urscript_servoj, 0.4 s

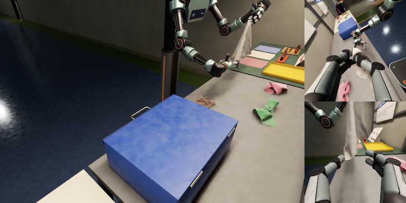R joints 23 17 55 102 -99 -11, 517 -158 1030, 0 100 -3, 100 0 0, 50, tips 0 -34 145, 12 33 147, -12 33 147. L joints 36 4 102 75 -109 15, 518 50 1258, -1 -89 -46, -87 23 -43, 0, tips 0 1 144, 12 -3 147, -12 0 146. Torso joints 849. Base. Camera 896 -1427 1458, -56 63 -54, 75 66 0
servoj([0.3938, 0.2985, 0.9662, 1.7840, -1.7324, -0.1992]) # right
rq_move(154) # right
set_thumb([0.000, -0.034, 0.145]) # right
set_index([0.012, 0.033, 0.147]) # right
set_middle([-0.012, 0.033, 0.147]) # right
servoj([0.6200, 0.0722, 1.7766, 1.3136, -1.9061, 0.2563]) # left
rq_move(255) # left
set_thumb([0.000, 0.001, 0.144]) # left
set_index([0.012, -0.003, 0.147]) # left
set_middle([-0.012, 0.000, 0.146]) # left
set_torso([0.849])
set_base([0.000, 0.000, 0.0000])

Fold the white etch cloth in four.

servoj([0.3946, 0.2904, 0.9556, 1.7750, -1.7298, -0.2095]) # right
rq_move(153) # right
set_thumb([0.000, -0.035, 0.146]) # right
servoj([0.6123, 0.0720, 1.7937, 1.2724, -1.9294, 0.0255]) # left
set_thumb([0.000, -0.026, 0.125]) # left
set_index([0.012, 0.020, 0.133]) # left
set_middle([-0.012, 0.022, 0.132]) # left
set_base([0.000, 0.000, 0.0001])
